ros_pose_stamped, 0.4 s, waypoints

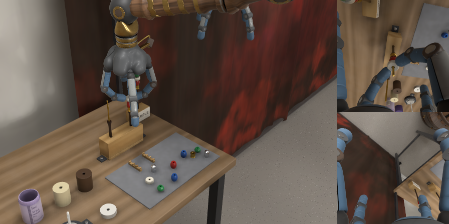R 659 -231 278, 0 0 -100, 0 100 0, 195, tips 0 -110 179, 109 0 179, 0 109 179, -109 0 179. L 669 170 151, 0 1 -100, -52 -85 -1, 19, tips 0 20 162, 129 0 171, 0 -19 163, -116 0 177. Camera -237 864 852, 61 -57 -55, -68 -73 0
right_pose: {position: {x: 0.6593, y: -0.2308, z: 0.2776}, orientation: {x: 0.000, y: -1.000, z: 0.000, w: 0.001}}
right_gripper: {position: 0.1954}
right_thumb: {thumb_x: 0.0000, thumb_y: -0.1096, thumb_z: 0.1789}
right_index: {index_x: 0.1094, index_y: 0.0000, index_z: 0.1790}
right_middle: {middle_x: 0.0000, middle_y: 0.1094, middle_z: 0.1790}
right_ring: {ring_x: -0.1094, ring_y: 0.0000, ring_z: 0.1790}
left_pose: {position: {x: 0.6693, y: 0.1698, z: 0.1510}, orientation: {x: -0.963, y: 0.270, z: -0.001, w: 0.003}}
left_gripper: {position: 0.0195}
left_thumb: {thumb_x: 0.0000, thumb_y: 0.0202, thumb_z: 0.1623}
left_index: {index_x: 0.1288, index_y: 0.0003, index_z: 0.1712}
left_middle: {middle_x: 0.0002, middle_y: -0.0189, middle_z: 0.1626}
left_ring: {ring_x: -0.1160, ring_y: 0.0001, ring_z: 0.1771}

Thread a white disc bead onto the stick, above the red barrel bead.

right_pose: {position: {x: 0.6597, y: -0.2308, z: 0.2774}, orientation: {x: 0.000, y: -1.000, z: 0.001, w: 0.001}}
left_pose: {position: {x: 0.6693, y: 0.1699, z: 0.1510}, orientation: {x: -0.963, y: 0.269, z: -0.001, w: 0.003}}
left_gripper: {position: 0.0283}
left_thumb: {thumb_x: 0.0000, thumb_y: 0.0251, thumb_z: 0.1621}
left_index: {index_x: 0.1324, index_y: 0.0003, index_z: 0.1688}
left_middle: {middle_x: 0.0002, middle_y: -0.0245, middle_z: 0.1624}
left_ring: {ring_x: -0.1218, ring_y: 0.0001, ring_z: 0.1737}
